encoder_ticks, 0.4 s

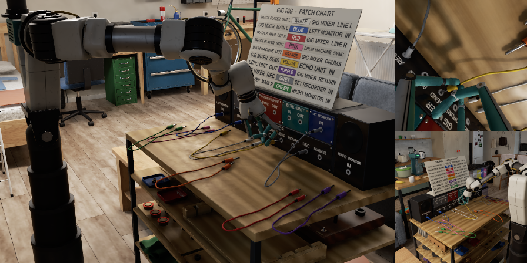R joints 93 43 -121 99 63 -51 -43, 693 -232 17, 37 0 -93, -36 92 -14, 28, tips 0 -10 175, -38 -22 122, -7 4 173. Torso joints 411. Base. Camera -212 -1421 569, 45 84 -31, 88 -48 -2
3112,2540,676,3177,2769,1464,1556,28,0,-10,175,-38,-22,122,-7,4,173,411,0,0,2048

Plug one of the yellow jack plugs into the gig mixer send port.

3109,2527,680,3150,2787,1469,1534,13,0,-8,175,-38,-21,123,-4,1,171,411,0,0,2048
